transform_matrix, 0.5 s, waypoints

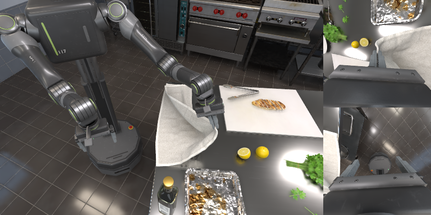R 601 8 194, 0 0 -100, 0 -100 0, 110. L 690 494 196, 40 25 -88, -44 -79 -42, 3. Camera 1060 115 834, -64 23 -73, 35 94 -1
right matrix: 1.000 -0.001 -0.001 0.601 -0.001 -1.000 -0.002 0.008 -0.001 0.002 -1.000 0.194; gripper: 0.110
left matrix: 0.805 -0.437 0.402 0.690 -0.555 -0.794 0.249 0.494 0.211 -0.423 -0.881 0.196; gripper: 0.003

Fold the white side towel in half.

right matrix: 1.000 -0.001 -0.002 0.601 -0.001 -1.000 -0.002 0.008 -0.002 0.002 -1.000 0.194
left matrix: 0.816 -0.386 0.430 0.704 -0.526 -0.804 0.277 0.479 0.239 -0.452 -0.859 0.138; gripper: 0.000
